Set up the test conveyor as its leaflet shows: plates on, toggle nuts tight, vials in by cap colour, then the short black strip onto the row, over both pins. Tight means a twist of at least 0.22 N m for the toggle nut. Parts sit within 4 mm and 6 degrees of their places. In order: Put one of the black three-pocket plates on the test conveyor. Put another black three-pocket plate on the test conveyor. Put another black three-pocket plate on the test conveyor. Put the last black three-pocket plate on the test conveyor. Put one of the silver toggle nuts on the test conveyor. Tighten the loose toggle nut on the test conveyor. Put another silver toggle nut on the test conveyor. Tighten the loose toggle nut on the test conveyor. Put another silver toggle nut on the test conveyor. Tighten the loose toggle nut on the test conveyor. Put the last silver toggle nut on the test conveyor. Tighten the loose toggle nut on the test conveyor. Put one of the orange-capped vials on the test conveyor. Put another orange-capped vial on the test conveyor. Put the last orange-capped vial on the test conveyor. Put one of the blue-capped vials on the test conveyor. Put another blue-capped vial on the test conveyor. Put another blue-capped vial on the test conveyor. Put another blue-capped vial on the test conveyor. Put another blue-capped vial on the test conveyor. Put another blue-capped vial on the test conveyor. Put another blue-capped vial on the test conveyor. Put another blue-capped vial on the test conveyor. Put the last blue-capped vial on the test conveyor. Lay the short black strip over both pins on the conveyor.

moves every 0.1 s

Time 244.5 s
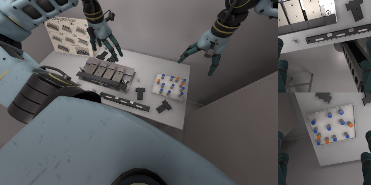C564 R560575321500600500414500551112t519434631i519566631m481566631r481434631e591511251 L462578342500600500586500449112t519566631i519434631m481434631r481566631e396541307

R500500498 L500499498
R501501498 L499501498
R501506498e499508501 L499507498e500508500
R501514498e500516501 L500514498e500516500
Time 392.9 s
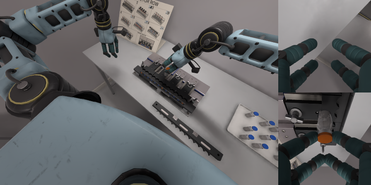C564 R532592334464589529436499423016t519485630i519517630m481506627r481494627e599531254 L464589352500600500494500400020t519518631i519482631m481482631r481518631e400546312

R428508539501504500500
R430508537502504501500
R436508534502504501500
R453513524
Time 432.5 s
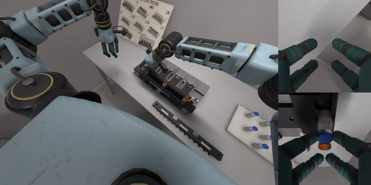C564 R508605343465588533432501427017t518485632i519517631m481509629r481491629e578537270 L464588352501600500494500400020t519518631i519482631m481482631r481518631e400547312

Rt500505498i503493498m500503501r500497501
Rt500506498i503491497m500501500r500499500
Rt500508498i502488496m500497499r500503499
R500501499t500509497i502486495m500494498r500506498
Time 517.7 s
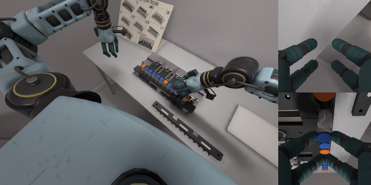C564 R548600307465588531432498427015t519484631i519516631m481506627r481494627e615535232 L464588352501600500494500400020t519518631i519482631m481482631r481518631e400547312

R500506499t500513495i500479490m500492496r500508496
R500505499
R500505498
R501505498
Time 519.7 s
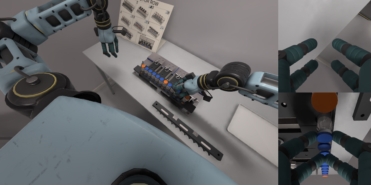C564 R548605307465588531432498427018t519483631i519517632m481507627r481493627e616537233 L464588352501600500494500400020t519518631i519482631m481482631r481518631e400547312

Rt500493500i500506500m500509501r500491501
Rt500494500i500506500m500511503r500489503
Rt500497500i500504500m500511503r500489503
Rm500508502r500492502
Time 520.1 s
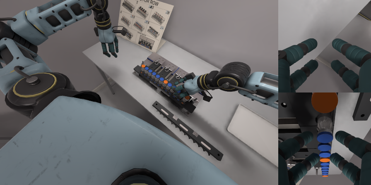C564 R548605307465588530432498427031t519476631i519523631m481517630r481483630e615537233 L464588352501600500494500400020t519518631i519482631m481482631r481518631e400547312

R502494498500501500500r500495501
R505481496501502499500m500503501r500497501
R516473491502505499500
R538478482501512499500
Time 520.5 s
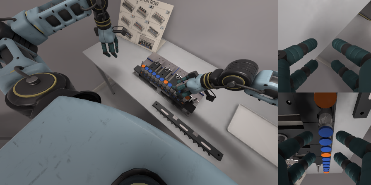C564 R550600306466588532430499428031t519476631i519524631m481522631r481478631e616535230 L464588352501600500494500400020t519518631i519482631m481482631r481518631e400547312

R558488473500519500500r500499500
R572498467500524500500
R576502465500525500500
R576506464499525500500
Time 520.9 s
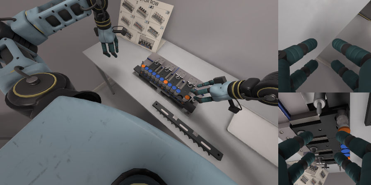C564 R572597297475588541415500448031t519476631i519524631m481523631r481477631e621538207 L464588352501600500494500400020t519518631i519482631m481482631r481518631e399547313

R576508465499525499500
R575510465499525499500
R576512465499526499500
R576512465499526500500
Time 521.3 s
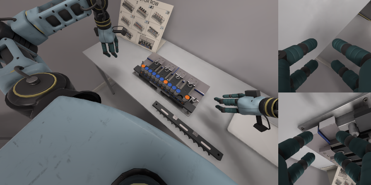C564 R599600286488588546403499475031t519476631i519524631m481523631r481477631e618545185 L464588352501600500494500400020t519518631i519482631m481482631r481518631e400547313

R576512465499526499500
R576512464499525499500
R576511465499525499500e485510475
R576512465499526499500e488509481
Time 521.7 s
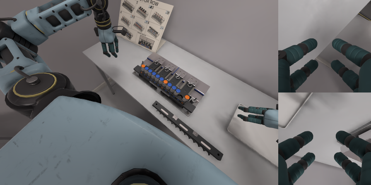C564 R625604274501588547400499505031t519476631i519524631m481523631r481477631e612549173 L464588352501600500494500400020t519518631i519482631m481482631r481518631e400547313

R576511465500526499500e492508488
R576512465500526499500e495504493
R576511465500526499500e499501499
R576511465499526499500e503499505
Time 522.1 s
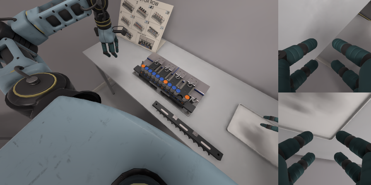C564 R652608263515588545406499534031t519476631i519524631m481523631r481477631e610551170 L464588352501600500494500400020t519518631i519482631m481482631r481518631e400547313

R575511466499525499500
R574511466499525499500
R567510469500523499500
R553510475500519499500
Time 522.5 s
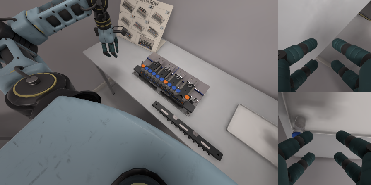C564 R677612252526588538420498559031t519476631i519524631m481523631r481477631e613550174 L464588352500600500494500400020t519518631i519482631m481482631r481518631e399547313

R536508483499513498500
R519505490499507498500
hold
hold
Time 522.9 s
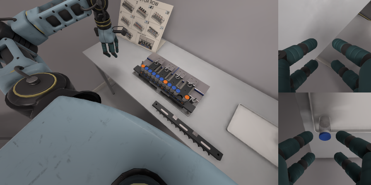C564 R687615248531588535427499568031t519476631i519524631m481523631r481477631e614549177 L464588352500600500494500400020t519518631i519482631m481482631r481518631e399547313

R500499499
hold
R502500502
R506503508
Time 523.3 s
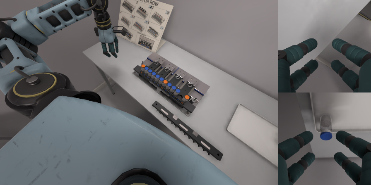C564 R687615248532588534427500568031t519476631i519524631m481523631r481477631e615549178 L464588352500600500494500400020t519518631i519482631m481482631r481518631e400547313

R510506513
R512509515
R510510513
R506511508
